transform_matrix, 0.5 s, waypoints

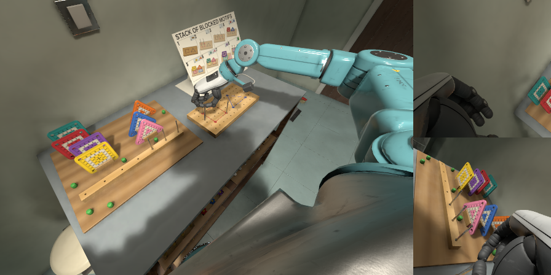R 524 -276 132, 6 10 -99, 52 84 12, 0, tips 18 37 106, 19 53 107, 7 43 67. L 548 301 383, 0 0 -100, -100 0 0, 23, tips 15 -28 124, 24 -65 125, 6 -65 125. Base. Head -33 52. Camera 150 -41 525, 51 -34 -79, -55 -83 0
right matrix: -0.850 0.522 0.063 0.524 0.526 0.844 0.101 -0.276 0.000 0.119 -0.993 0.132; gripper: 0.000; thumb: 0.018 0.037 0.106; index: 0.019 0.053 0.107; middle: 0.007 0.043 0.067
left matrix: 0.000 -1.000 0.000 0.548 -1.000 0.000 -0.001 0.301 0.001 0.000 -1.000 0.383; gripper: 0.023; thumb: 0.015 -0.028 0.124; index: 0.024 -0.065 0.125; middle: 0.006 -0.065 0.125
base: 0.000 0.000 0.000
head: -0.583 0.913

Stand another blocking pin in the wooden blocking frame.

right matrix: -0.831 0.553 0.063 0.528 0.557 0.825 0.094 -0.329 0.000 0.113 -0.994 0.103; thumb: 0.018 0.038 0.105
left matrix: 0.000 -1.000 0.000 0.549 -1.000 0.000 -0.001 0.301 0.001 0.000 -1.000 0.383; gripper: 0.022; thumb: 0.015 -0.027 0.124; index: 0.024 -0.066 0.126
base: 0.001 0.000 -0.001
